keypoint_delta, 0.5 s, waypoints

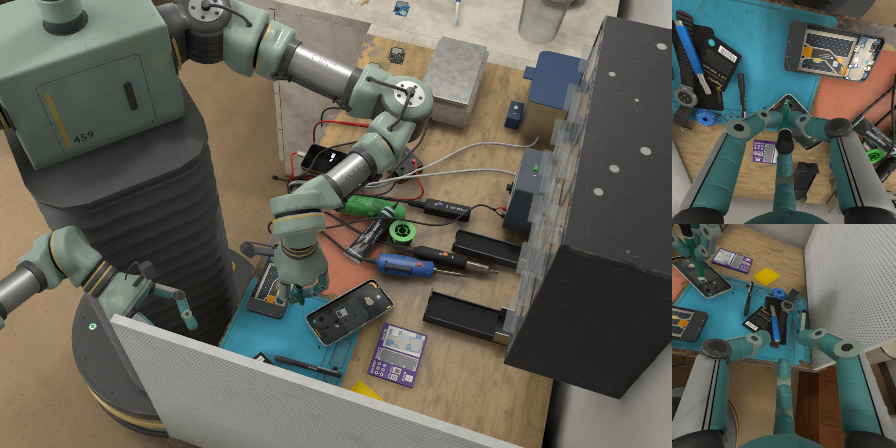R -250 1118 552, 78 50 -38, -51 15 -85, 36, tips 0 -26 146, 23 13 147, -22 12 146. L -46 1132 650, 0 100 0, -35 0 94, 6, tips 0 14 146, 10 -5 147, -8 -3 146. Base. Camera 1259, 1 82 58, 100 -1 0

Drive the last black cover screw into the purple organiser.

R500500500502500504498501496t500501500i499500499m501500500 L588500448547501515455501484t500467476i469523470m529522471 B500500500
